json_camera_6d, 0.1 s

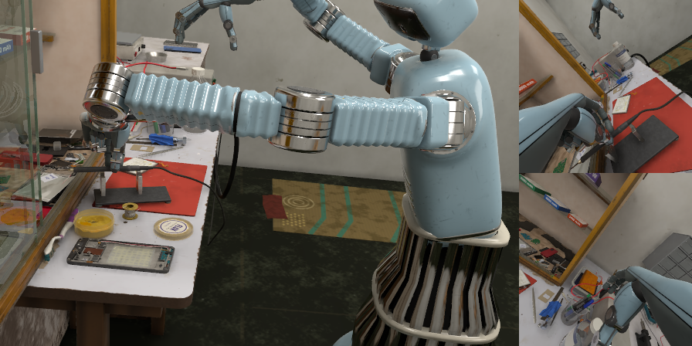R -127 -318 1361, -11 92 39, -99 -14 5, 108, tips 16 23 126, 25 155 127, 7 155 127, -11 156 122, -28 156 103. L -272 -19 1062, -10 91 39, 28 41 -87, 3, tips 16 -80 125, 25 -99 127, 6 -100 127, -10 -65 57, -21 -63 51. Camera 497, 11 -91 -39
{"right": {"position": [-0.127, -0.318, 1.361], "rotation": [-0.102, 0.379, -0.920, -0.989, -0.138, 0.053], "gripper": 0.108, "thumb": [0.016, 0.023, 0.126], "index": [0.025, 0.155, 0.127], "middle": [0.007, 0.155, 0.127], "ring": [-0.011, 0.156, 0.122], "little": [-0.028, 0.156, 0.103]}, "left": {"position": [-0.272, -0.019, 1.062], "rotation": [0.954, -0.021, 0.299, 0.281, 0.408, -0.869], "gripper": 0.003, "thumb": [0.016, -0.080, 0.125], "index": [0.025, -0.099, 0.127], "middle": [0.006, -0.100, 0.127], "ring": [-0.010, -0.065, 0.057], "little": [-0.021, -0.063, 0.051]}}

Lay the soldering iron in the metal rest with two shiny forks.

{"right": {"position": [-0.128, -0.318, 1.361], "rotation": [-0.102, 0.378, -0.920, -0.989, -0.138, 0.053], "gripper": 0.108, "thumb": [0.016, 0.023, 0.126], "index": [0.025, 0.155, 0.127], "middle": [0.007, 0.155, 0.127], "ring": [-0.011, 0.156, 0.122], "little": [-0.028, 0.156, 0.103]}, "left": {"position": [-0.270, -0.016, 1.064], "rotation": [0.951, -0.024, 0.307, 0.291, 0.396, -0.871], "gripper": 0.000, "thumb": [0.017, -0.086, 0.123], "index": [0.024, -0.096, 0.126], "middle": [0.006, -0.095, 0.125], "ring": [-0.010, -0.065, 0.057], "little": [-0.021, -0.063, 0.050]}}
